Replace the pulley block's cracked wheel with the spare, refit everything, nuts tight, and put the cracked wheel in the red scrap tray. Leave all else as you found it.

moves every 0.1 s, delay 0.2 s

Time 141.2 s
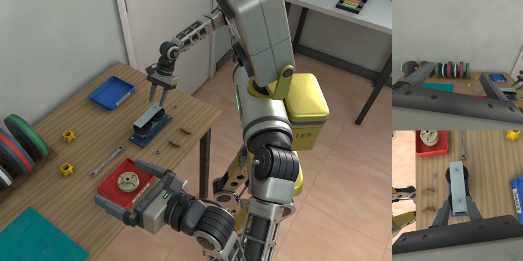C551 R459738483476590464410493543037e530671543 L457641334413507549549524583110e526705298

R524527532520490489496
R520531526516492491500
R515529518511494493500
R508521510506497496500
R503512504
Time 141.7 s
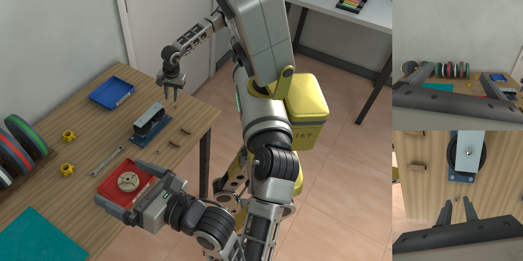C551 R472752500497600496403498524027e528675542 L457641334413507549549524583110e526705297

R501505501501500499500
hold
R499500500
hold
hold
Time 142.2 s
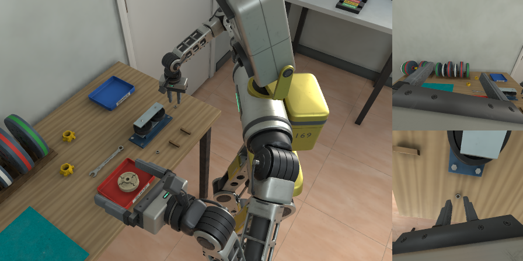C551 R473756502500600500402500522027e528677541 L457640334413507549549524583110e526705297

hold
R500506500
R500513500500501500500
R500516500
R500514501
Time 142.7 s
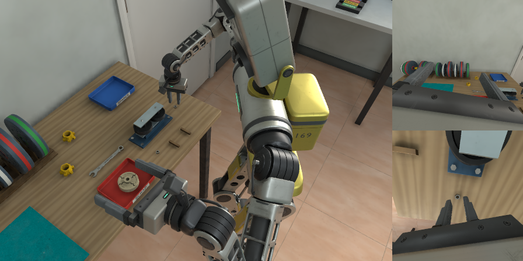C551 R473759502500600500403500523027e527679541 L457640334413507549549524583110e526705297

R500512500
R500510500
R500506500
hold
hold
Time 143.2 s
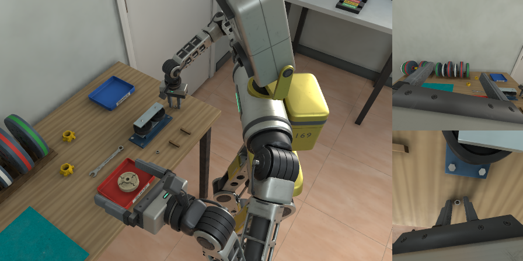C551 R473765502500600500403500523027e526682540 L457641334413507549549524583110e526705297

R500500500500500501473
hold
hold
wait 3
R500491499500499500500
R499480498500497500500
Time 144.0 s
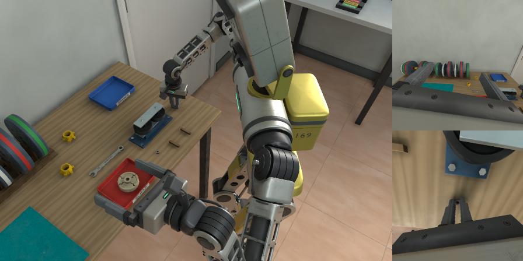C551 R473765502500600500403500523012e527682540 L457640334413507549549524583110e526705297

R496471496500490500500
R494467493500480499500
R490466487500467499500
R487468483500457500500
R485473481500452500500
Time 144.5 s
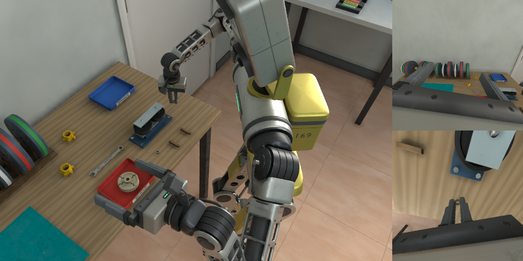C551 R471752499500600500400500500012e526678541 L457640334413507549549524583110e526705297

R485478481500451500500
R485483481500451500500
R485487481500451500500
R485490481500451500500
R485492481500451500500
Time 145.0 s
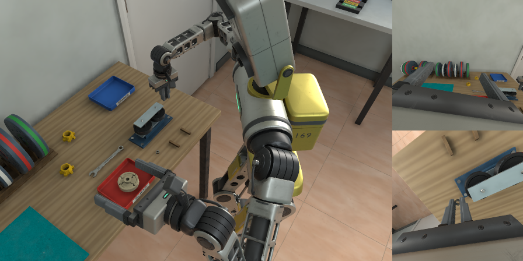C551 R463739489500600500438500421012e515686536 L457640334413507549549524583110e526705297

R487495483500455500500
R489500486500462500500
R492504490500473500500
R495507494500484500500
R497505497500493500500
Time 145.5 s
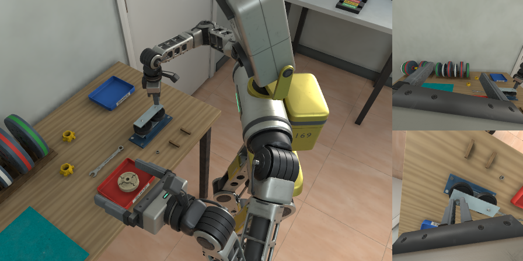C551 R456736480500600500515500401012e506690530 L457640334413507549549524584110e526705297

R499502499500498500500
hold
hold
R500503500
R500506500
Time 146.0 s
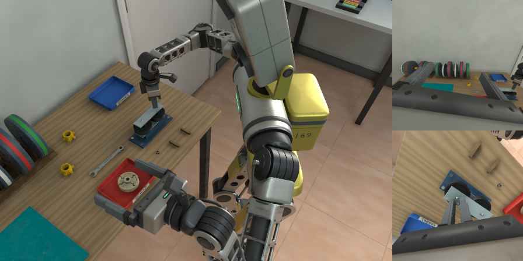C551 R455738479500600500525500403012e505691530 L457640334413507549549524583110e526705297

R500506500
R500505500
hold
R501501500500503500500
R501501500500522500500
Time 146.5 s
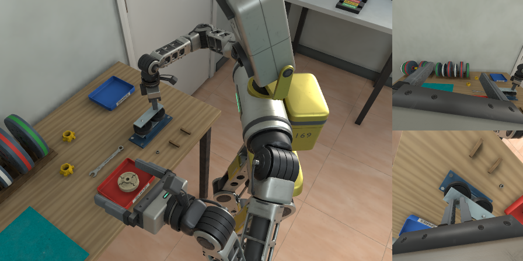C551 R454741479500600500525500403012e505691530 L457640334413507549549524583110e526705297

R501501500500542500500
R501501499500550500500
R501501499500552500500
R501501499500553500500
R501501499500553500500
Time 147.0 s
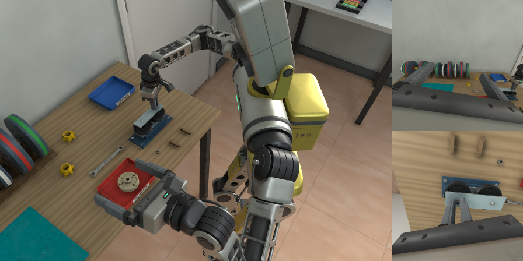C551 R454741479500600500455500411012e506693529 L457640334413507549549524583110e526705298

R501501499499552500500
R500501499499552500500
R500501499500553500500
R500501498500553500500
R500501498500553500500
